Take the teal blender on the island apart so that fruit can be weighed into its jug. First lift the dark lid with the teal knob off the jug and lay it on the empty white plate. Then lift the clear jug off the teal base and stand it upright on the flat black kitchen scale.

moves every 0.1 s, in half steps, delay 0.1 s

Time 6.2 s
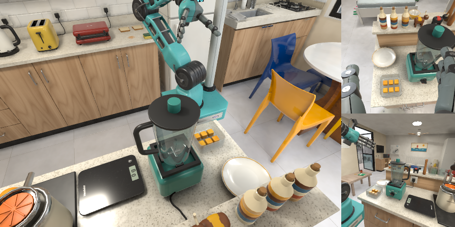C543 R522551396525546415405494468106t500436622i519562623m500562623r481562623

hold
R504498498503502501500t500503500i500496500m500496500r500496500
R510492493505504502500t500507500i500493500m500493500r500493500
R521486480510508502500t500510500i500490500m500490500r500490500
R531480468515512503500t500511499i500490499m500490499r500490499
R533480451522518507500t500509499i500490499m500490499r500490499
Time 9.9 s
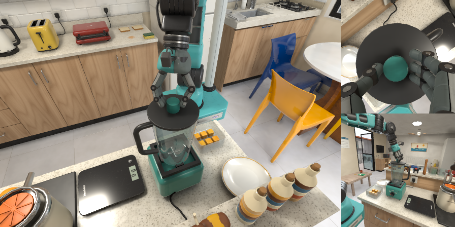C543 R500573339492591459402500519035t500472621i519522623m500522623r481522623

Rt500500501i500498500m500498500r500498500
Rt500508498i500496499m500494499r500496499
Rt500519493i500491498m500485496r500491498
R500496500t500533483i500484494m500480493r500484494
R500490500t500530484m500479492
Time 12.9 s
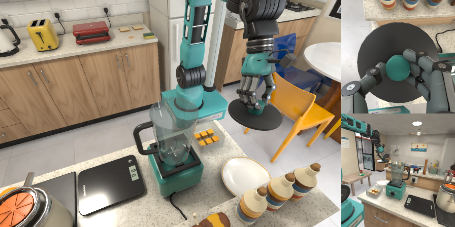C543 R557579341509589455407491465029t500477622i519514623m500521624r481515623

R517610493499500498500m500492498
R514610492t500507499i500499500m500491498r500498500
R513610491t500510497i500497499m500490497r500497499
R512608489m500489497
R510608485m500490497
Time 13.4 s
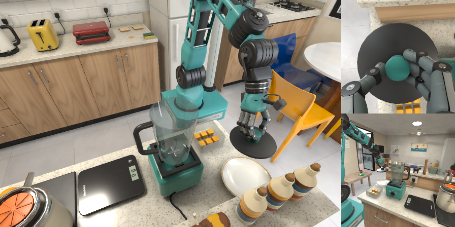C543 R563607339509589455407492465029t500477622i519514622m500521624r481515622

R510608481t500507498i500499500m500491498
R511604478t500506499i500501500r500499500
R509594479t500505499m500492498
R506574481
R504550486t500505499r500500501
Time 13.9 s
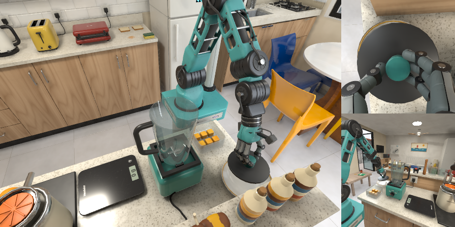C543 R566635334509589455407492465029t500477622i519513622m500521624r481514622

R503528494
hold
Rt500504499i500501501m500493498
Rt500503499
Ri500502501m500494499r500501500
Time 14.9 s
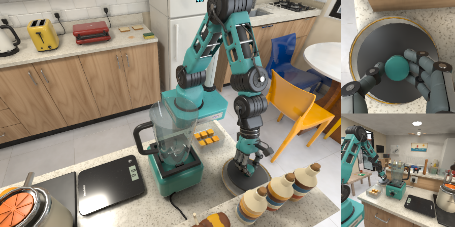C543 R567644331510590458407494465030t500476622i519515623m500520624r481516623

R502520495512500496500t500503499
R501514497t500501500m500498500
R502510499t500499500m500499500
Rm500501500r500501500
Rt500499500i500501500
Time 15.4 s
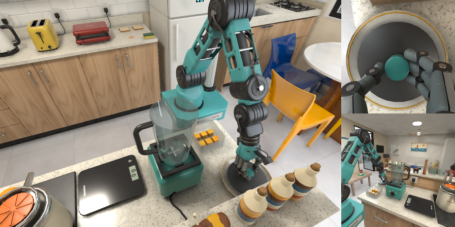C543 R567648331512592464407498464031t500475622i519515623m500521624r481516623

Rt500499500i500502500m500501500r500502500
Rt500498500i500503500m500502500r500502500
Rt500495500i500506500m500505500r500506500
Rt500493500i500512500m500508499r500512500
Rt500493499i500512500m500508499r500512500
Rt500496499
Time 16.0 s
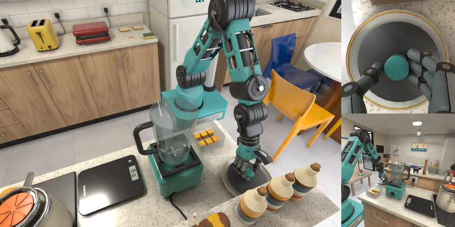C543 R567648331512592464407498464040t500471622i519522623m500525624r481522623

hold
Rt500501500
Rt500501500
R498494501
R498482505
R492458511
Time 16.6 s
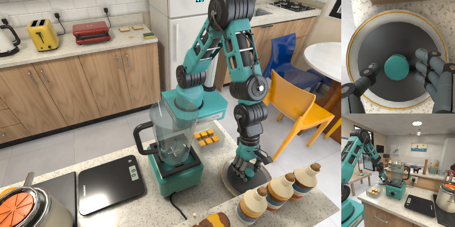C543 R567648331512592464407498464048t500468622i519530623m500531623r481530623

R486432516
R475414520502494504500
R464408517501486511500
R456406515500480516500
R450404513499478519500
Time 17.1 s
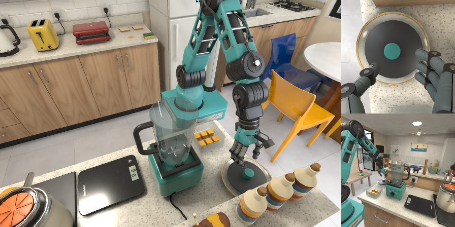C543 R562630335511593465408496460048t500468622i519530623m500531623r481530623

R446400513499476519500
R444398514500476518500
R444398514500478518500
R446400513499478519500
R446400513499478519500
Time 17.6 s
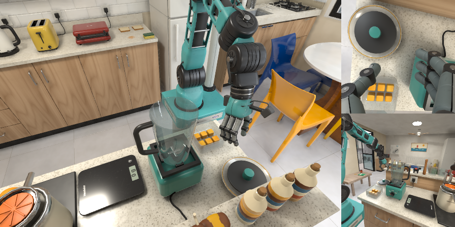C543 R548604339503594465420481443048t500468622i519530623m500531623r481530623

R444400514499476519500
R442408515500474521500
R440420516501472522500
R432436518499472523500t500504500i500497500m500496500r500496500
R416450524498472522500t500505500i500495500m500495500r500495500
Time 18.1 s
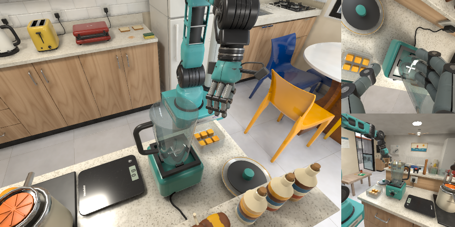C543 R533580343494593464439468427048t500468622i519530623m500531623r481530623

R405466530500474521500t500505500m500495500r500495500
R406486532500476521500t500505500i500495500m500495500r500495500
R422502528500480516500t500505499i500498499m500497499r500497499
R447506519499484512500t500516496i500492499m500491498r500491498
R471506509t500502500i500499500m500498500r500499500
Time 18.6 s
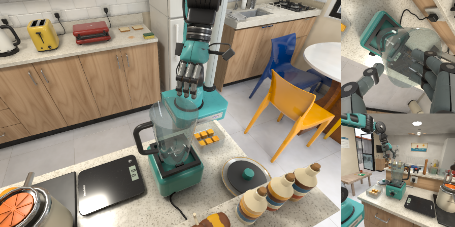C543 R511573350487591461463459417037t500474622i519525623m500525623r481524623

R488504504t500509498i500495499m500495499r500495499
R496502500501500502500t500495502i500502501m500502501r500503501
R500500500
hold
hold
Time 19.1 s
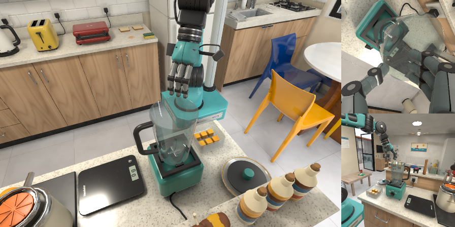C543 R507574351485591461468458415028t500479621i519522623m500522623r481522623

R500510500t500498500
R501524502t500502500i500498500m500498500r500498500
R501548502t500506500i500494500m500495500r500495500
R502564504m500495500r500495500
R502574504t500506500i500494500m500495500r500495500
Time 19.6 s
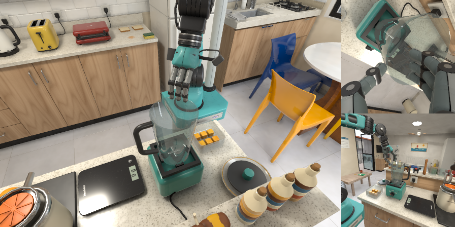C543 R507578352485591461468458415029t500478622i519521623m500521623r481521623

R502572504497500499500t500506500i500494500m500495500r500495500
R501556502t500506500i500494500m500495500r500495500
R501536502t500506500i500494500m500495500r500495500
R501518502t500506500i500494500m500495500r500495500
Rt500506500i500494500m500495500r500495500
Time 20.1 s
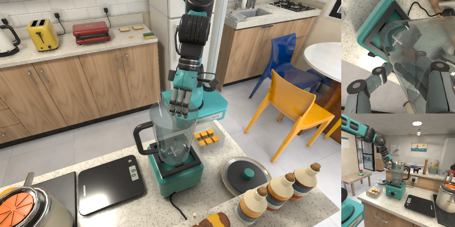C543 R507594352485590460468457416013t500486622i519513623m500514623r481514623

Rt500506500i500499500m500495500r500495500
R500500500t500506500i500500499m500494500r500494500
Rt500500499m500494500r500494500
Rt500502499i500497499m500497500r500498499
Rt500515492i500490496m500494497r500492496
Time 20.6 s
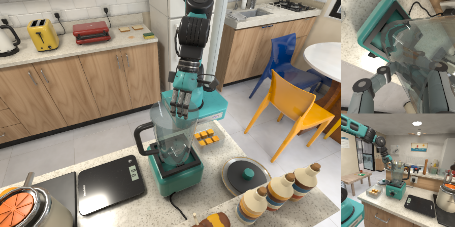C543 R507595352485590460468457416001t500491623i519512624m500507624r481509624

Rt500528483i500484493m500488493r500485492
Rt500534474i500480491m500483490r500480489
Ri500481491r500480489
R500498500500500500500t500532476
R500490500t500531476m500483490r500479489
R500478500
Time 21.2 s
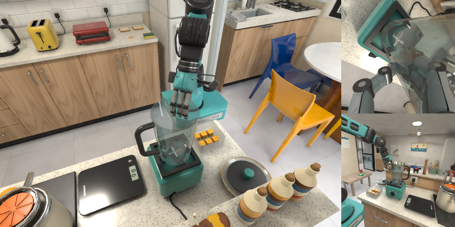C543 R507595352485591461468458415000t500493621i519509623m500505623r481508623

R499462498
R499452498
R500454500
R501466502
hold
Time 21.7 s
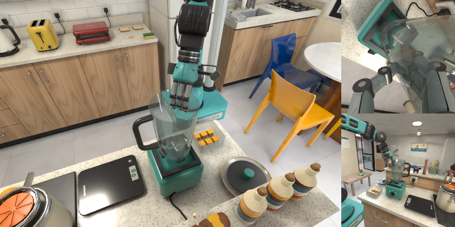C543 R507587352486591461467459415000t500493621i519509623m500505623r481508623

hold
R500498500
hold
R497496499496500502500
R490496498
R478496496496502502500
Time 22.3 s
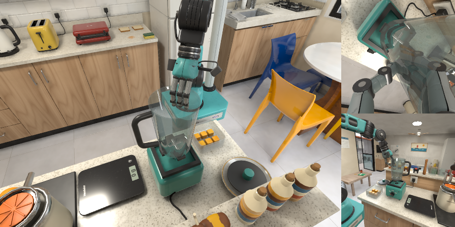C543 R507585352485591461468458415000t500493621i519509623m500505623r481508623

R456496489498506501500
R435496485498508501500
R413496481498510501500
R400496478496510502500
R395496477496512502500
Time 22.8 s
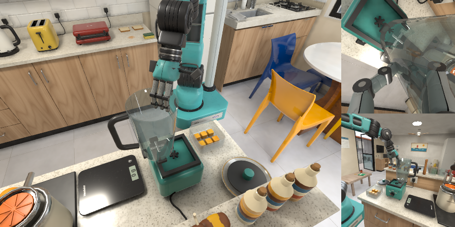C543 R491584349483591462463458417000t500493621i519510623m500505623r481508623

R395500477496512502500
R397512477499514503500
R402526477499514503500
R413544481498512501500
R424560484
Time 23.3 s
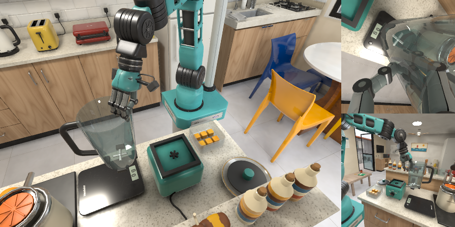C543 R464588343479591464454458422000t500493621i519510623m500505623r481508623

R439576487496504502500
R451584490497504504500t500531477r500479488
R462580493499504503500
R472570494498504501500
R480550497
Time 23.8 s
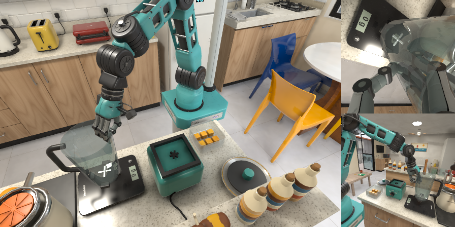C543 R449611340477591465450458424000t500493621i519510623m500505623r481508623

R489530497
R496512500
hold
hold
hold
R500496500
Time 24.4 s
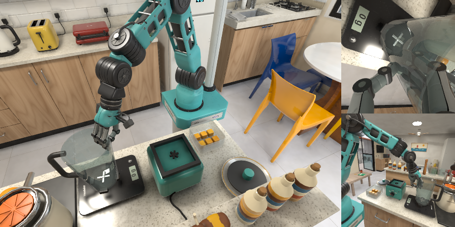C543 R448615339477591464450458425000t500493621i519510623m500505623r481508623

hold
R500496500
R500496500
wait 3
R500504500
R498512501
R498520501
R498524501500500500500t500524485i500485493m500487493r500483491
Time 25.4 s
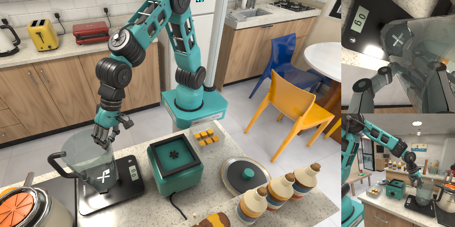C543 R448616339477591464450458425000t500493621i519510623m500505623r481508623

R500518500t500509496i500495498m500495498r500494498
R500510500t500499500i500501500m500501500r500501500
hold
Ri500501500m500501500r500501500
Rt500500499i500501500m500501500r500501500
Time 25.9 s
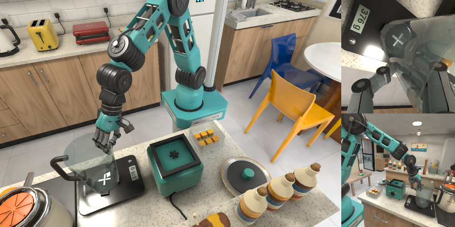C543 R447620339477591465450458424001t500491622i519511624m500506623r481509624

Rt500498499i500503499m500503499r500503499
Rt500493499i500506499m500508499r500507499
Rt500488500i500509500m500511500r500509500
Rt500485499i500511500m500513500r500511500
Rt500487500i500512500m500513501r500511500
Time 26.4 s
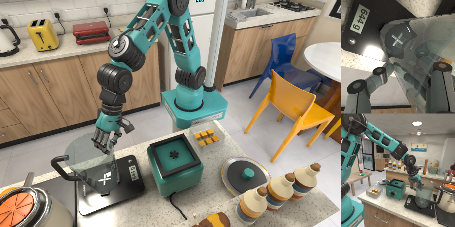C543 R447620339477591464450457425013t500485621i519516623m500513622r481515623

Rt500489500i500511500m500512500r500511500
Ri500507500
Ri500502500m500505500
hold
R500494500
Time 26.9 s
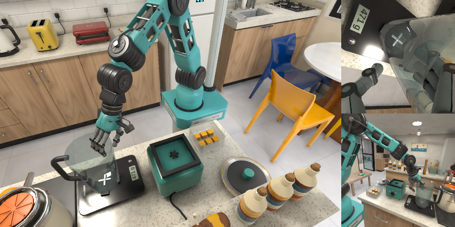C543 R447620339477591464450457425042t500471621i519529623m500528623r481528623

R500482500
R500460500
R500438500
R501418502t500496500i500504500m500504500r500504500
R503412505t500493500i500507500m500507500r500507500
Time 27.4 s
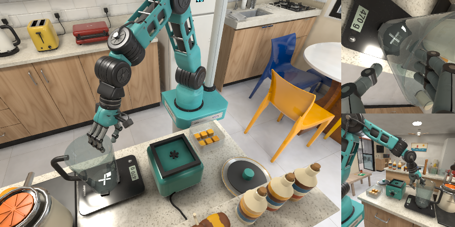C543 R447612339477590464450457425043t500470621i519529623m500528623r481529623

R508414516t500490500i500510500m500510500r500510500
R518422529t500488500i500511500m500511500r500511500
R523438535t500487500i500512500m500512500r500512500
R519460528t500487500i500512500m500512500r500512500
R511478517t500487500i500512500m500512500r500512500
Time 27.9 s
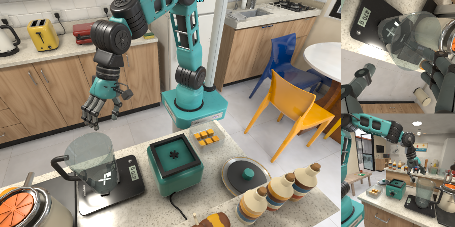C543 R451592344477590464450457425068t500458621i519541623m500541623r481541623

Rt500488501i500512500m500512500r500512500
Rt500487500i500512500m500512500r500512500
Rt500488500i500509500r500509500
Ri500506500m500506500r500506500
hold
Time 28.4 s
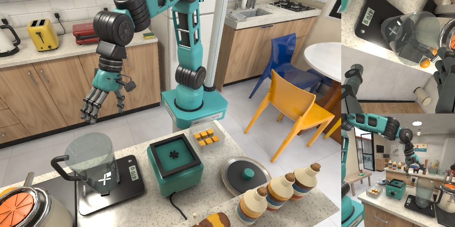C543 R452589347477591464450458425104t500440622i519560623m500559623r481560623

Rm500502500r500501500
hold
hold
hold
hold
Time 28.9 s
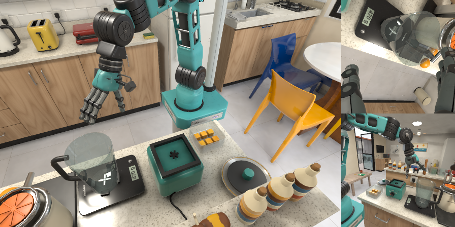C543 R452589347477591464450458425106t500436622i519563623m500563623r481563623

hold
hold
hold
